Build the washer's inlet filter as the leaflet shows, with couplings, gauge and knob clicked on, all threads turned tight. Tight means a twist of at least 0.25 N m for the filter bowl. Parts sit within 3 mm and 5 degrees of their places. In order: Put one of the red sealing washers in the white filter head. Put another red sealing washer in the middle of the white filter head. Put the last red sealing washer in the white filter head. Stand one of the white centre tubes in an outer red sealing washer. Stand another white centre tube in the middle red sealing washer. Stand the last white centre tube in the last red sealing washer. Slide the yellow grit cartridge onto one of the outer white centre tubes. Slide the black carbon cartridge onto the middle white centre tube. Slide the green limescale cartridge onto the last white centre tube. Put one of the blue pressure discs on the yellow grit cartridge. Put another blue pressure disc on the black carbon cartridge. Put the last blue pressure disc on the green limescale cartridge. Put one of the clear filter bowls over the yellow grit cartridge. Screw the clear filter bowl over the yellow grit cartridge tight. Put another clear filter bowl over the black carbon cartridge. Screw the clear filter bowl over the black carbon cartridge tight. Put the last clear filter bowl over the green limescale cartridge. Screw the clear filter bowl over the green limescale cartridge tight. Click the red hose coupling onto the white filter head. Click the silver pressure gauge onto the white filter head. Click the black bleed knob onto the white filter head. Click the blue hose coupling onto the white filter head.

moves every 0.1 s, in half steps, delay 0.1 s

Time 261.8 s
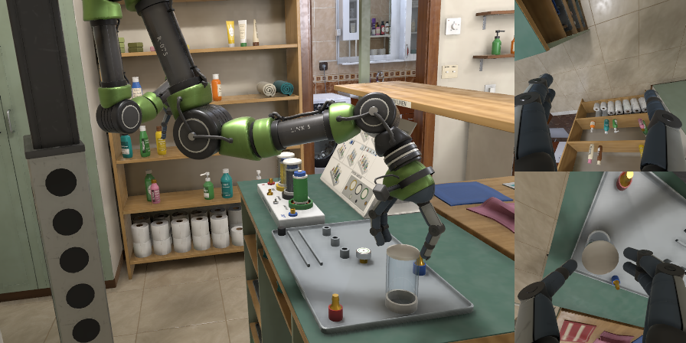C515 R562589442497600503434496575067t500457645i512541647m488541647e471539482 L426574672510598516402507519126t500575645i512426647m488426647e395543589

R498512500
R498512500
R498512500
R498512500
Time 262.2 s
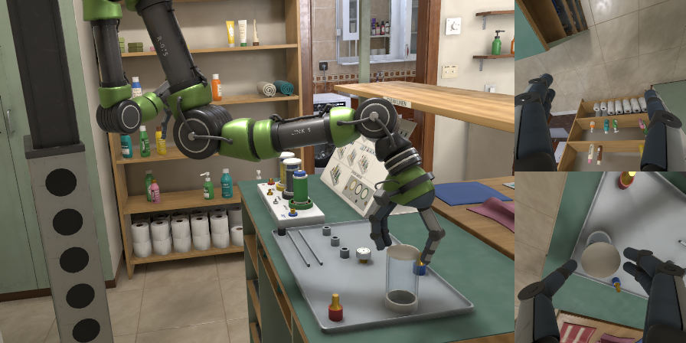C515 R562591442497600503434496575067t500457645i512541647m488541647e471539482 L426574672510598516402507519126t500575645i512426647m488426647e395543589

R498512500
R498510500
hold
hold
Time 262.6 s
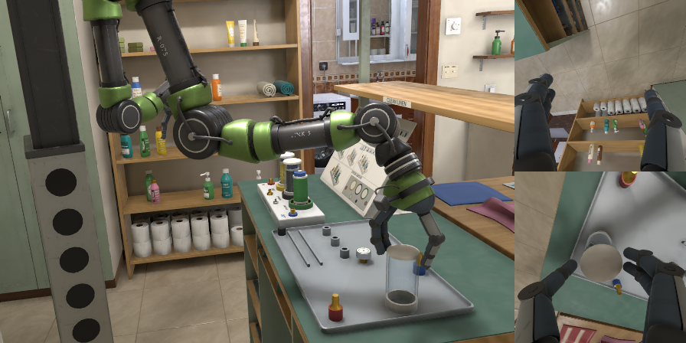C515 R562593442497600503434496575067t500457645i512541647m488541647e471539482 L426574672510598516402507519126t500575645i512426647m488426647e395543589

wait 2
Rt500505500i500495500m500495500
hold
Rt500505500
Rt500505500i500495500m500495500
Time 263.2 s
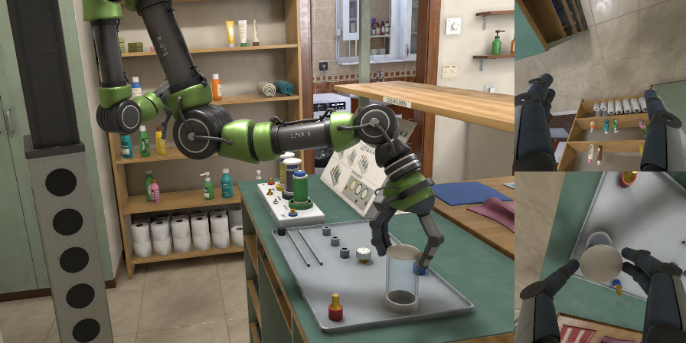C515 R562593442497600503434496575059t500461645i512537647m488537647e471539482 L426574672510598516402507519126t500575645i512426647m488426647e395543589

Rt500505500i500495500m500495500
Rt500505500i500495500m500495500
Rt500501500i500499500m500499500
Rt500506499i500495499m500495499
Rt500512497i500491498m500491498
Rt500516496i500487497m500487497
R495488506500498498500
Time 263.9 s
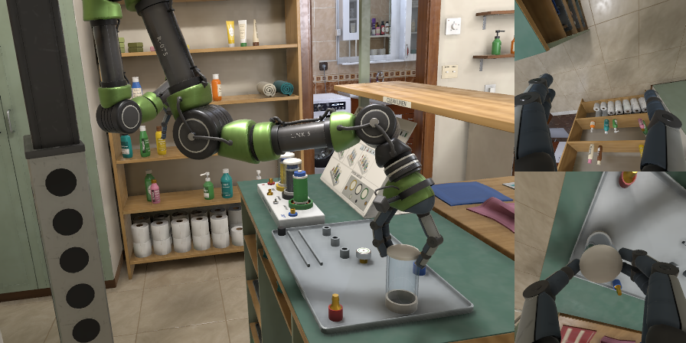C515 R562593442497600503434496575051t500465645i512534647m488534647e471539482 L426574672510598516402507519126t500575645i512426647m488426647e395543589

R493470515500494498500t500516497i500487498m500487498
R486454541500486500500
R477446572500478500500
R470444602500470500500
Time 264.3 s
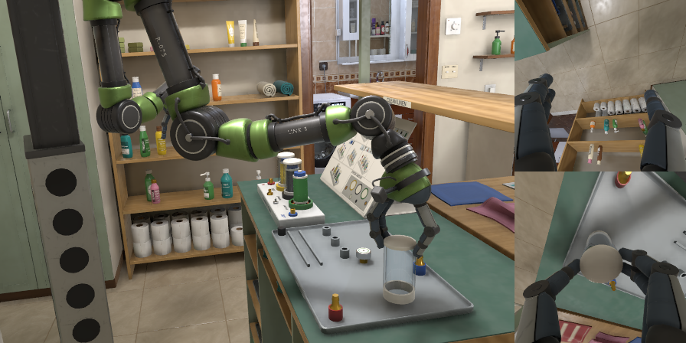C515 R561589446497600503431496572050t500467645i512533647m488534647e469540483 L426574672510598516402507519126t500575645i512426647m488426647e395543589

R465448619500464500500
R462450625500460500500
R460454627500460500500
R460456629502460500500
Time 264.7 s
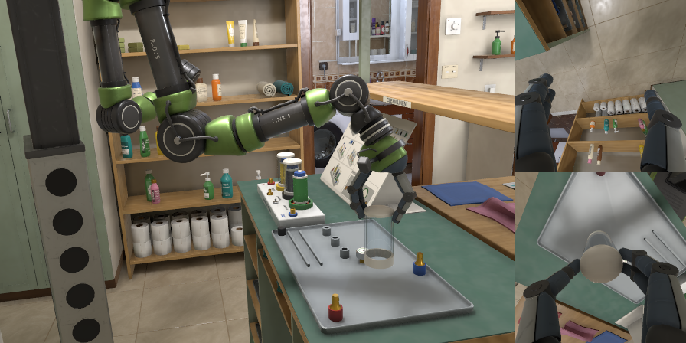C515 R557581463497600501419497559050t500467645i512534647m488534647e461542488 L426574672510598516402507519126t500575645i512426647m488426647e395543589

R462458629502460500500
R462460629502460500500
R462460629502460500500
R462462631502460500500
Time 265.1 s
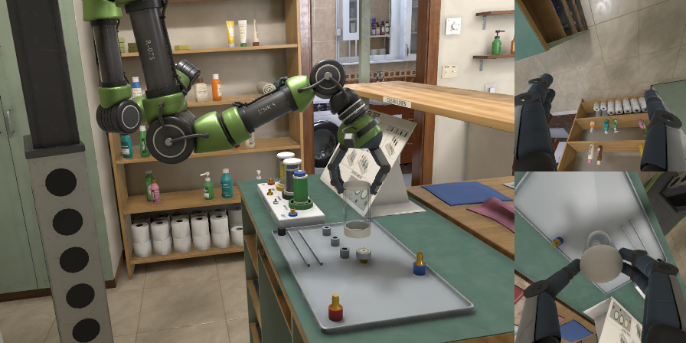C515 R550574485497600501408497538050t500467645i512534647m488534647e453543491 L425574672510598516402507519126t500575645i512426647m488426647e395543589

R462462631502458500500
R462462631502458500500
R462462631502460500500
R462464631502460500500
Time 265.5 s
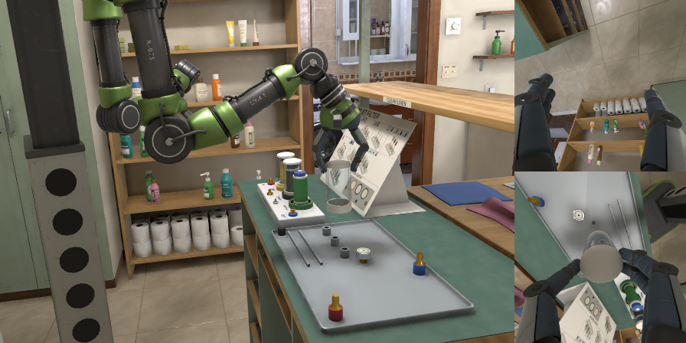C515 R543567510497600500401497512050t500467645i512534647m488534647e450543492 L425574672510598516402507519126t500575645i512426647m488426647e395543589

R462464631502460500500
R462464631502458502500
R462466631502458502500
R462468631502458502500
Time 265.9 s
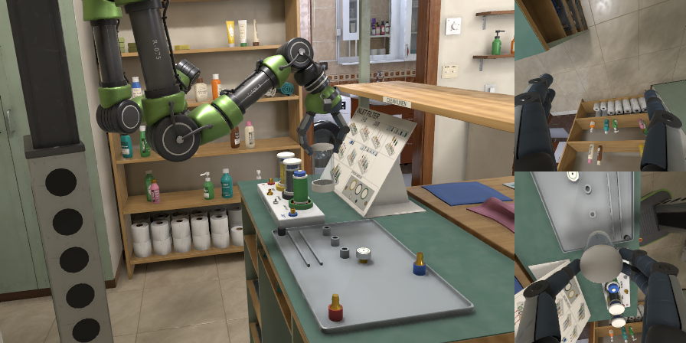C515 R538562529497600499400497492050t500467645i512534647m488534647e452543494 L425574672510598516402507519126t500575645i512426647m488426647e395543589

R462468631502460500500
R462472629502460500500
R464476623502462500500
R468486607502466502500
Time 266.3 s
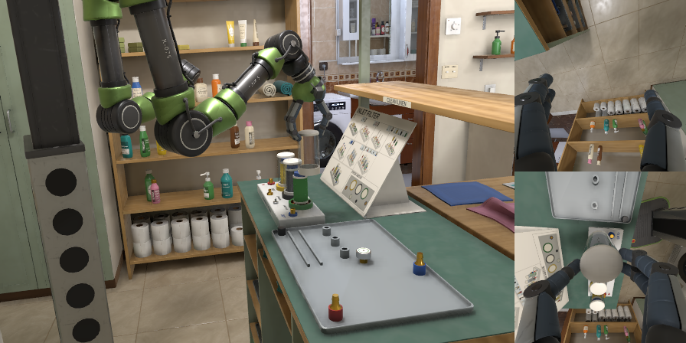C515 R531556554497600498406497465050t500467645i512534647m488534647e457542500 L425574672510598516402507519126t500575645i512426647m488426647e395543589

R474498584500474502500
R483504557502482502500
hold
R495502510502496500500
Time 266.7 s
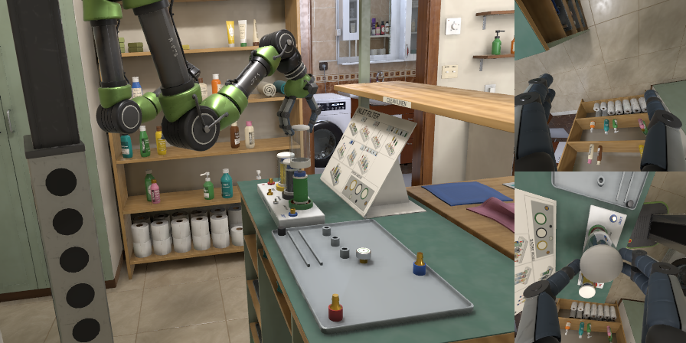C515 R527556568496600498412496452050t500467645i512534647m488534647e460541506 L425574673510598516402507519126t500575645i512426647m488426647e395543589

hold
R498498498
hold
hold
hold
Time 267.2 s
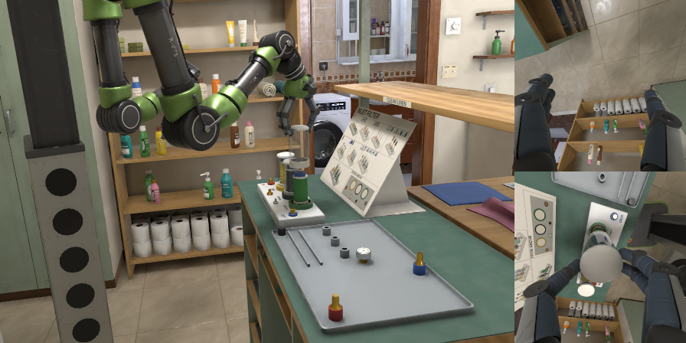C515 R527556569497600498413496451050t500467645i512534647m488534647e460541506 L425574673510598516402507519126t500575645i512426647m488426647e395543589

R500498496
hold
hold
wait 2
R498520498
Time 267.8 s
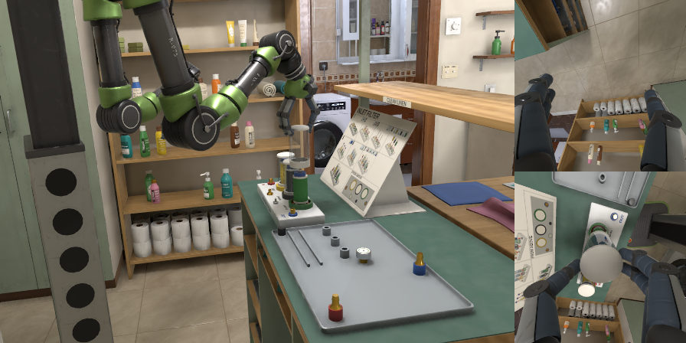C515 R527556568497600498413496451050t500467645i512534647m488534647e460541506 L425574673510598516402507519126t500575645i512426647m488426647e395543589

R498544498
R498572498498500502500
R498588498
R498594498
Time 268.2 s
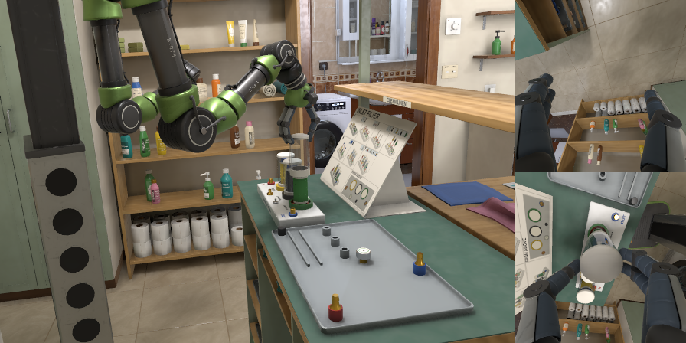C515 R527562568496600498413496451050t500467645i512534647m488534647e459541505 L425574673510598516402507519126t500575645i512426647m488426647e395543589

R498588496
R498574496
R498556498
R498534498
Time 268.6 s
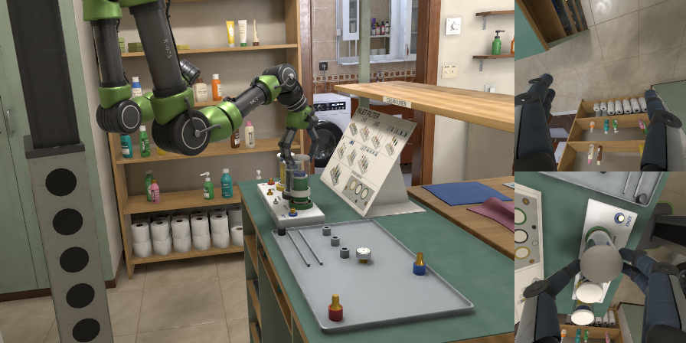C515 R527579568496600497413495451050t500467645i512534647m488534647e456542501 L425574673510598516402507519126t500575645i512426647m488426647e395543589

hold
hold
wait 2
R498500498
R498502498
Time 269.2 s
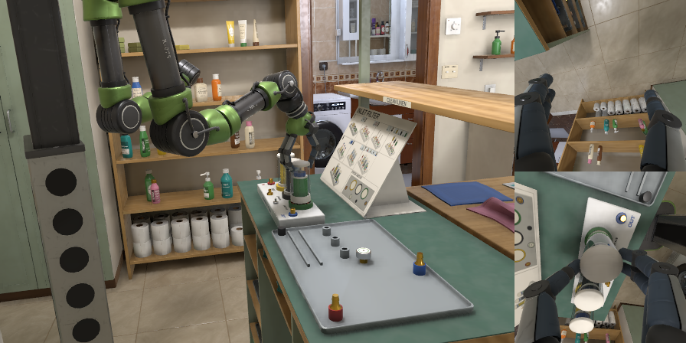C515 R527582568496600497413495451050t500467645i512534647m488534647e455542501 L425574673510598516402507519126t500575645i512426647m488426647e395543589

R498506500
R500506500
R500506498
hold
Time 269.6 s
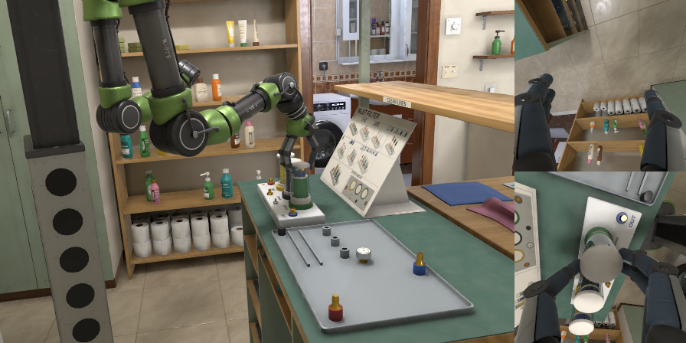C515 R527583568496600497413495451050t500467645i512534647m488534647e455542500 L425574673510598516402507519126t500575645i512426647m488426647e395543589

R498500498
hold
hold
R500498498500522500500t500512497i500487497m500488497
R500498496500546500500t500511498i500488498m500489498
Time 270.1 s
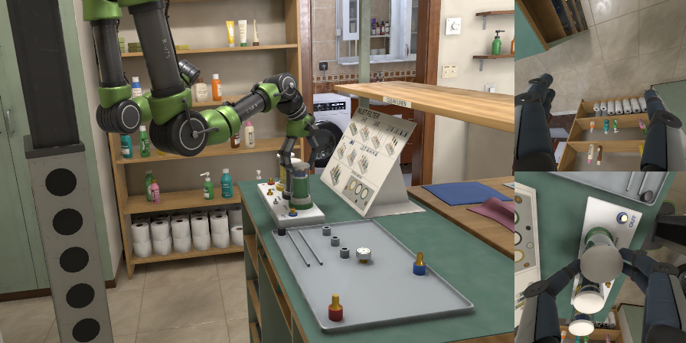C515 R527583568496600497413495451050t500467645i512534647m488534647e455542500 L425574673510598516402507519126t500575645i512426647m488426647e395543589

R498498496500582500500t500510499i500489498
R498498496500610500500i500490498m500490498
R500500496498628500500t500510498i500491498m500491498
R500500496498636498500t500510498i500492498m500492498
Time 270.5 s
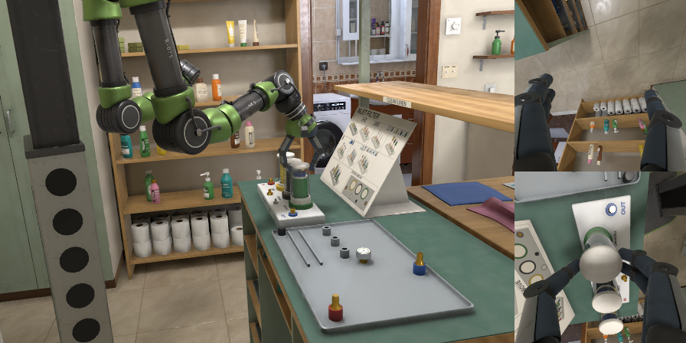C515 R527583568494600500400494498050t500466645i512533647m488533647e456542503 L425574673510598516402507519126t500575645i512426647m488426647e395543589

R500498496498640498500
R498498496498632498500t500509499
R500498496500594500500
R500498496500550500500
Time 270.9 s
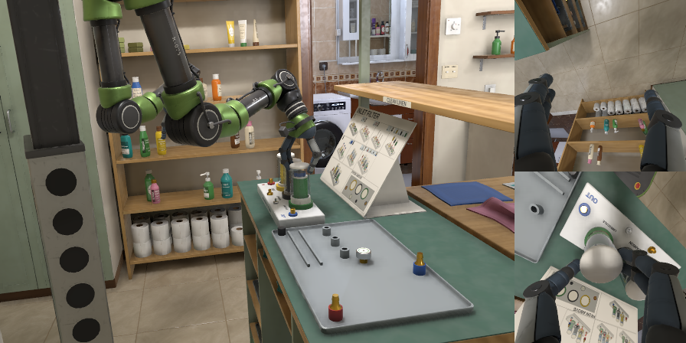C515 R527583568497600503428495569051t500466645i512533647m488534646e461540511 L425574673510598516402507519126t500575645i512426647m488426647e395543589

Rm500492499
R500498498
hold
hold
R500498498500512500500t500504499i500496499m500496499
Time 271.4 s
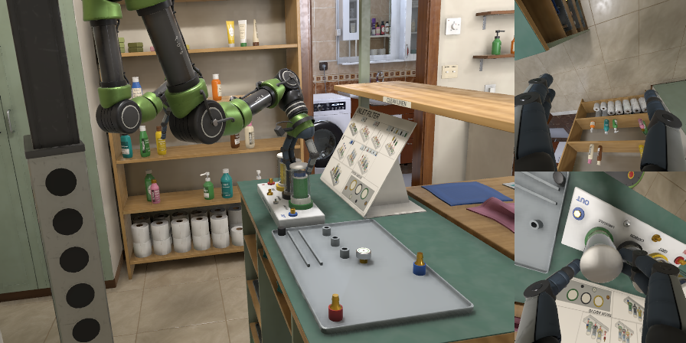C515 R527583568497600503438496578051t500466645i512534647m488534647e463539513 L425574673510598516402507519126t500575645i512426647m488426647e395543589

R500498498500514500500t500501500i500499500m500501500
R500498498500476500500t500498500i500501500m500502500
R500500500502424502500t500497500i500503500m500503500
R498500500502384502500
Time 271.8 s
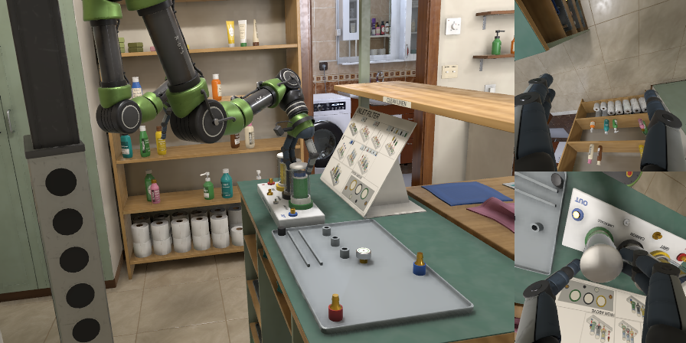C515 R527583568497600503439496579053t500465645i512535647m488536647e464539514 L425574673510598516402507519126t500575645i512426647m488426647e395543589

R498498498500366500500m500501500
R498498498500362498500t500499500
R498498500502362498500
R500498500502370498500t500499500
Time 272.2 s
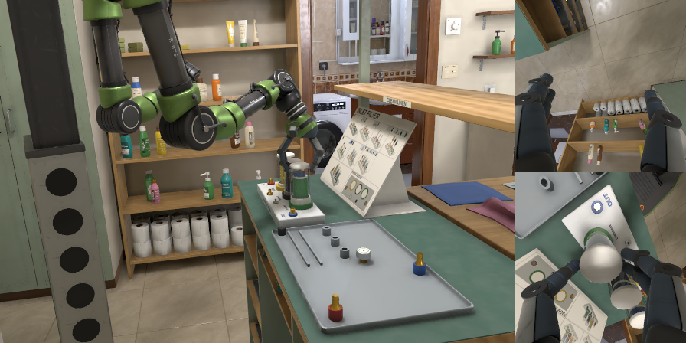C515 R527583568494600500402494519057t500463645i512537647m488537647e458541506 L425574673510598516402507519126t500575645i512426647m488426647e395543589

R500498500504384498500
R500498500504412496500
R500500498502442498500
R500498498502470498500
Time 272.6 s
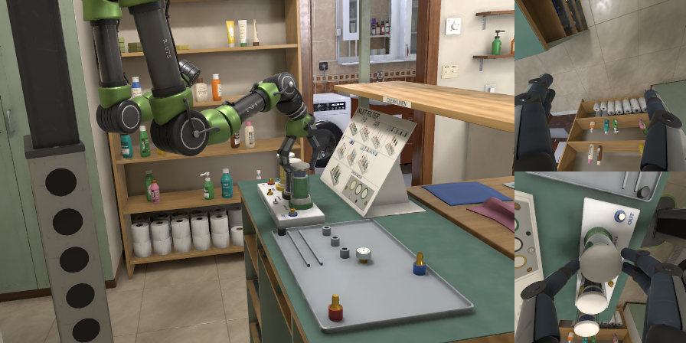C515 R527583568495600497412494452058t500462645i512537647m488537647e455542501 L425574673510598516402507519126t500575645i512426647m488426647e395543589

hold
hold
hold
R498500498500500500500
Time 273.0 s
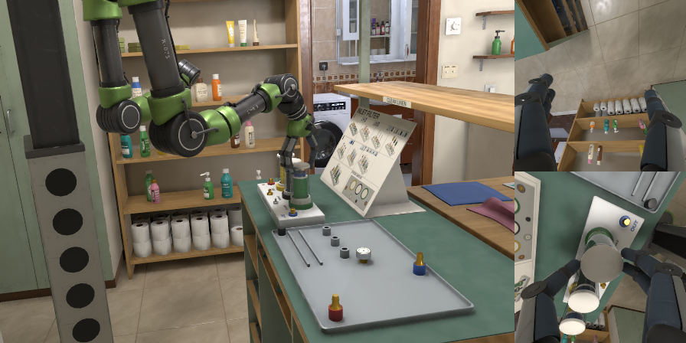C515 R527583568497600497419496441058t500462645i512537647m488537647e454543500 L425574673510598516402507519126t500575645i512426647m488426647e395543589

hold
R498500498500516500500t500505500i500495500m500495500
R498500498500544500500
R498500496500576500500t500505500i500495500m500495500
R500498498500606500500t500501500i500499500m500499500
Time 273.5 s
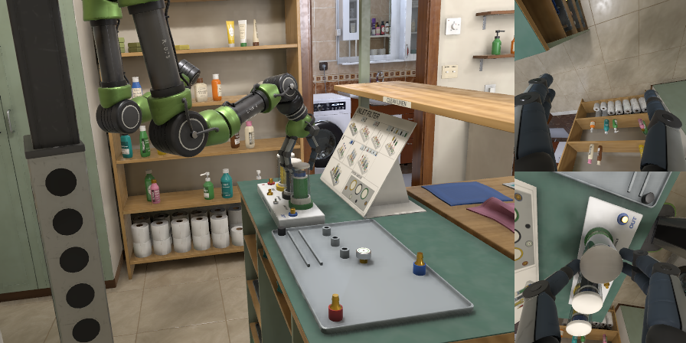C515 R527583568496600498412495453053t500465645i512535647m488535647e454543500 L425574672510598516402507519126t500575645i512426647m488426647e395543589

R500498498500626500500t500504499i500498499m500497499
R500500498498636500500t500508498i500495499m500495499
R500498496498640500500t500510498i500494499m500493499
R500498496498640498500m500494499
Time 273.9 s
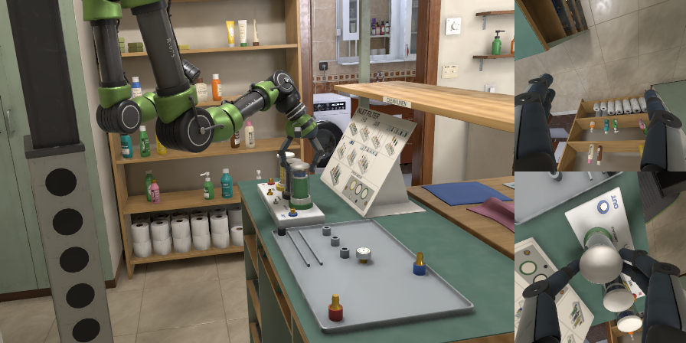C515 R527584568494600501401494513052t500465645i512534646m488534646e457542505 L425574673510598516402507519126t500575645i512426647m488426647e395543589

R498498496498616498500i500493499m500493499
R498498498498572498500
hold
hold
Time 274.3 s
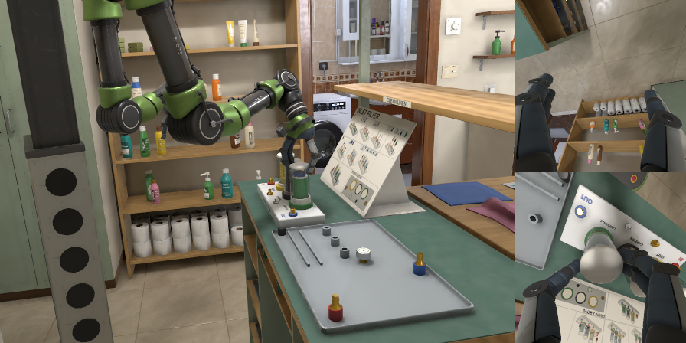C515 R527584568497600503431495572051t500466645i512534646m488534646e462539512 L425574673510598516402507519126t500575645i512426647m488426647e395543589

hold
R500498498
R500498498500502502500t500506499i500495499m500495499
R500498498500512500500t500502500i500498500m500498500
R500496498500514500500t500499500i500501500m500501500
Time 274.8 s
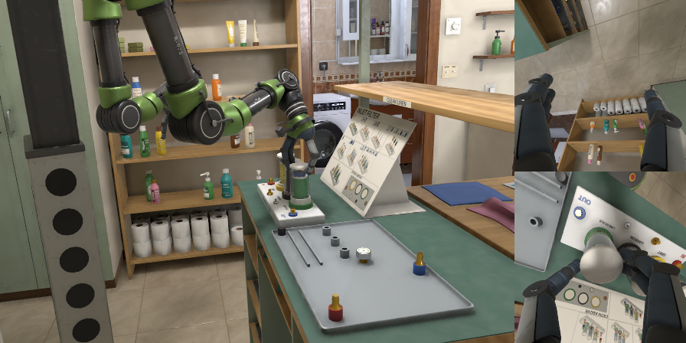C515 R527584568497600503434495575051t500466645i512534646m488534646e463539513 L425574672510598516402507519126t500575645i512426647m488426647e395543589

R500498500500474500500t500498500i500502500m500502500
R500498500500424500500t500498500i500502500m500502500
R498498500500384500500
R498498498500368500500t500499500
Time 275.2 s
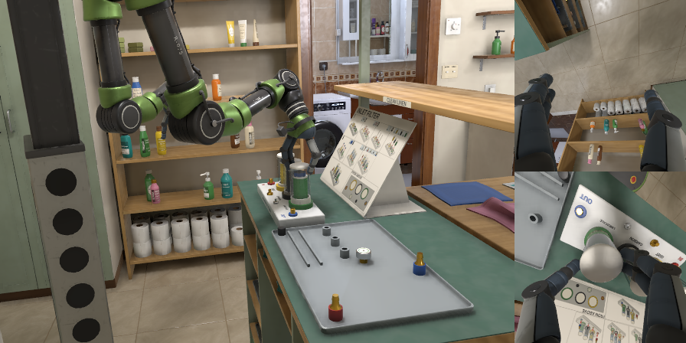C515 R527584568496600503426495567055t500464645i512536646m488536647e462539512 L425574673510598516402507519126t500575645i512426647m488426647e395543589

R498498498502362498500
R500498498502362498500
R500500500502366498500
R500498500502376498500
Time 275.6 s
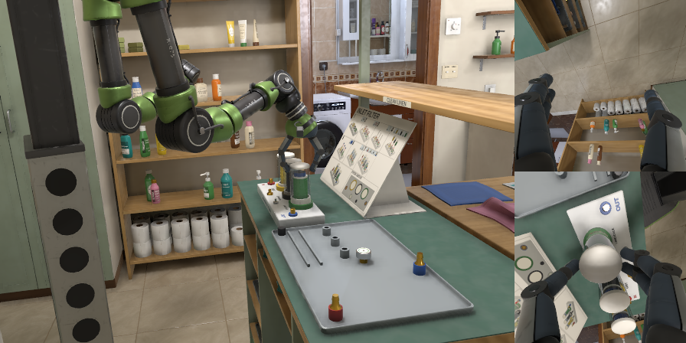C515 R527583568494600499400494495057t500463645i512536647m488537647e457542504 L425574672510598516402507519126t500575645i512426647m488426647e395543589

R500498500504414498500
R500498498504454498500
R500498498502484498500t500499500
hold
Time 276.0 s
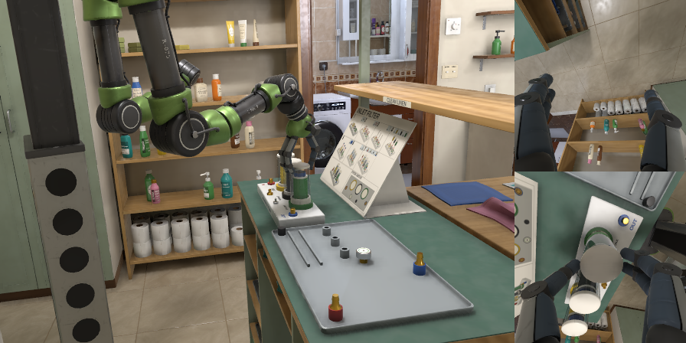C515 R527583568496600497419495442057t500463645i512537647m488537647e454543500 L425574673510598516402507519126t500575645i512426647m488426647e395543589

hold
hold
R498500498500530500500t500505500i500495500m500495500
R498500496500562500500
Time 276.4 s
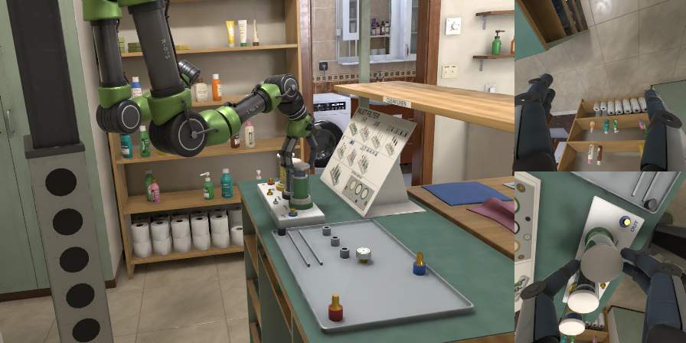C515 R527583568497600497420495441057t500462645i512537647m488537647e454543500 L425574673510598516402507519126t500575645i512426647m488426647e395543589

R498500496500596500500i500495500m500495500
R498500498500618500500t500501500i500499500m500499500
R500500498500632500500t500505499i500497499m500497499
R500500498498638500500t500509499i500495499m500494499
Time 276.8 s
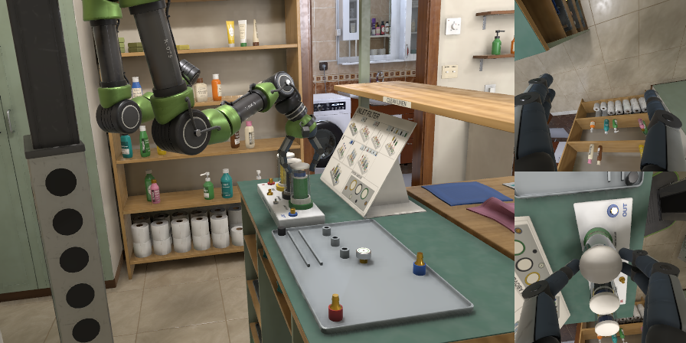C515 R527584568495600499402495483053t500464645i512534647m488534647e455542502 L425574672510598516402507519126t500575645i512426647m488426647e395543589

R500498498498640500500i500494499
R500498496498632498500t500510499i500493499m500493499
R500498498498594498500
R500498498498552500500
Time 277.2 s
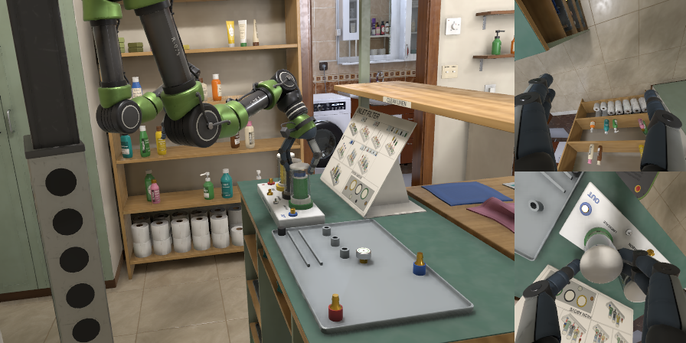C515 R527584568496600503424495565051t500466645i512534646m488534647e461540510 L425574673510598516402507519126t500575645i512426647m488426647e395543589

hold
hold
hold
hold
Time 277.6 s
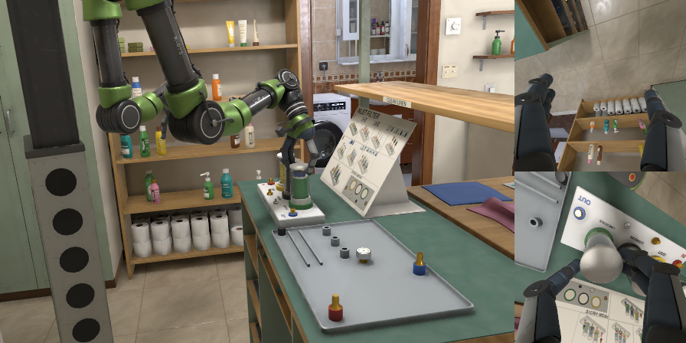C515 R527584568497600503435495576051t500466645i512534646m488534647e463539513 L425574673510598516402507519126t500575645i512426647m488426647e395543589

R500498498500510500500t500504499i500496499m500496499
R500498498500512500500t500499500i500499500m500499500
R500498500500474500500t500498500i500501500m500501500
R500498500502422500500t500497500i500503500m500503500
R500500500502384500500t500498500i500502500
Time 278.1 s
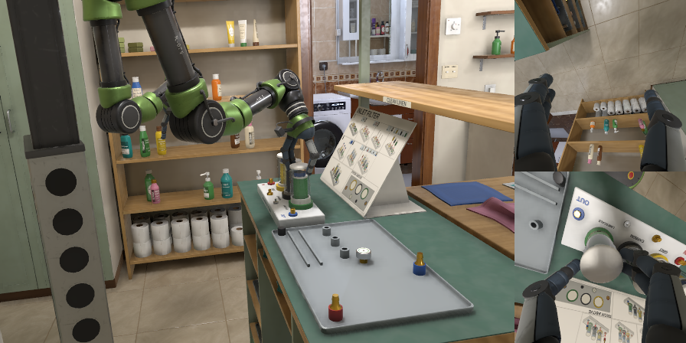C515 R527584568497600503436496576054t500465645i512536647m488535647e463539513 L425574673510598516402507519126t500575645i512426647m488426647e395543589

R498498498500368500500m500502500
R498498498500362498500t500499500
R498498500502360498500
R500500500502364498500
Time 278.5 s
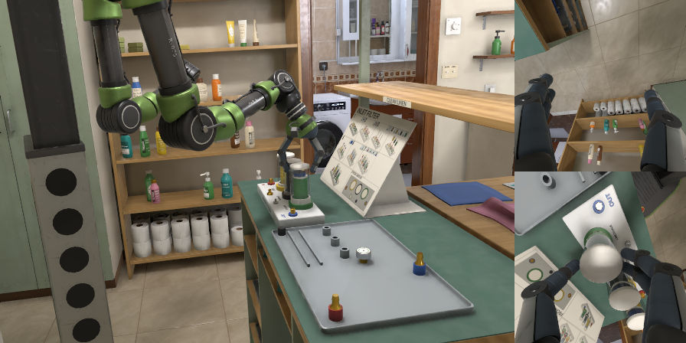C515 R527584568494600500401494515057t500463645i512537647m488537646e458541506 L425574672510598516402507519126t500575645i512426647m488426647e395543589

R500498500502376498500
R500498500504414498500
hold
R500498498
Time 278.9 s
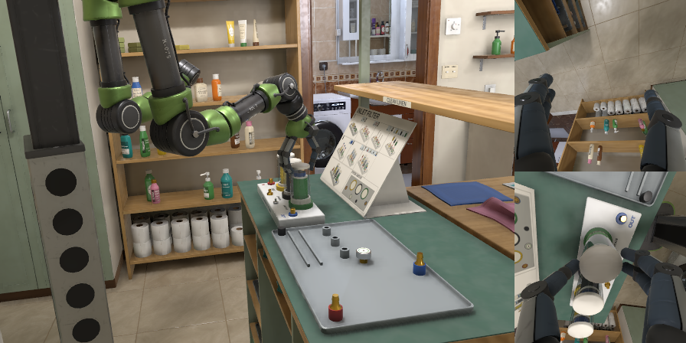C515 R527584568495600496413494451058t500462645i512537647m488537647e455542500 L425574673510598516402507519126t500575645i512426647m488426647e395543589

hold
hold
R498498498500500500500
hold
R498500498500516500500t500505500i500495500m500495500
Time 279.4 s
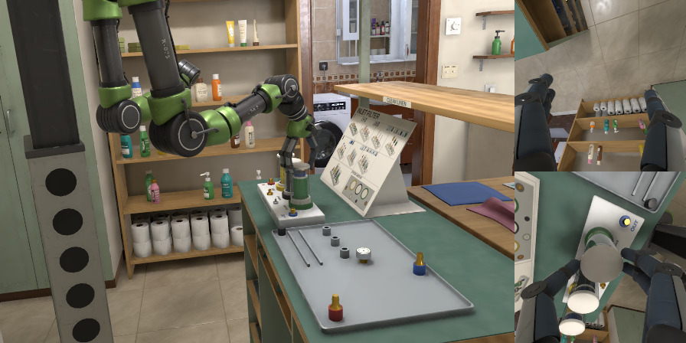C515 R527584568496600497419495441058t500462645i512537647m488537647e454543500 L425574673510598516402507519126t500575645i512426647m488426647e395543589

R498500498500544500500
R498500496500578500500t500505500i500495500m500495500
R500500498498606500500t500501500i500499500m500499500
R500500498498626500500t500505499i500498499m500497499
